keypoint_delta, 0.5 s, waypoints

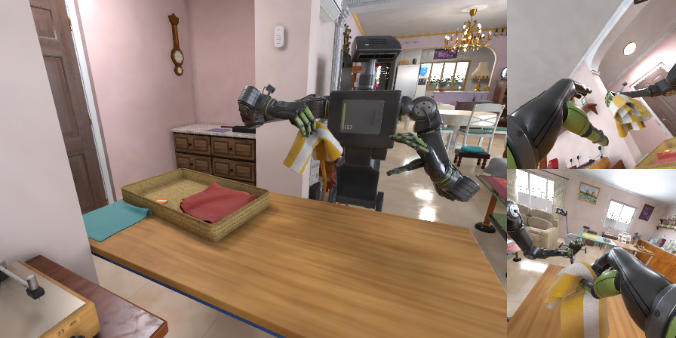R 180 132 820, 61 79 6, 65 -45 -61, 8, tips 25 35 124, 19 60 127, 4 56 126, -13 49 122, -28 50 109. L 429 203 752, -98 7 20, 7 100 0, 96, tips 15 11 123, 21 -102 125, 4 -104 125, -12 -105 122, -28 -101 104. Base. Camera 1295, 0 31 95, 100 1 0

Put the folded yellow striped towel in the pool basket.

R501495497513491493502496503t492522492i500482493m501494497r500500500l500500500 L495508496488470508512479505t500500500i500497499m500500500r500500500l499498499 B500500500
